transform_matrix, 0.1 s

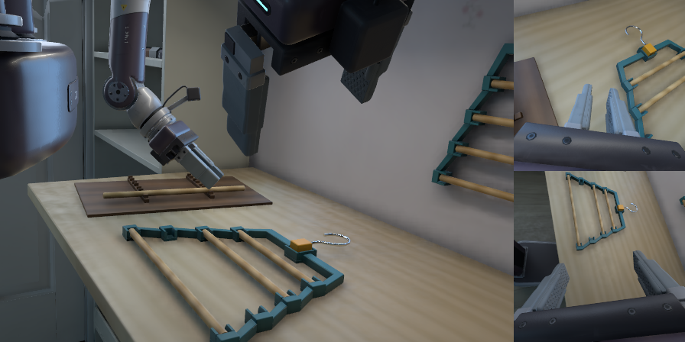R 303 -194 280, 23 64 -73, 92 10 37, 94. L 403 337 85, 66 -39 -64, -51 -86 0, 24. Base. Camera 131 -526 315, 37 90 -23, 93 -37 7
right matrix: -0.313 0.922 0.229 0.303 0.761 0.098 0.641 -0.194 0.569 0.375 -0.732 0.280; gripper: 0.094
left matrix: 0.551 -0.508 0.662 0.403 -0.321 -0.862 -0.393 0.337 0.770 0.004 -0.638 0.085; gripper: 0.024
base: 0.000 0.000 0.000

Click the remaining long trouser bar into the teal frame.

right matrix: -0.313 0.922 0.230 0.303 0.761 0.098 0.641 -0.194 0.568 0.375 -0.732 0.280
left matrix: 0.602 -0.359 0.713 0.395 -0.229 -0.934 -0.276 0.376 0.765 0.002 -0.645 0.084
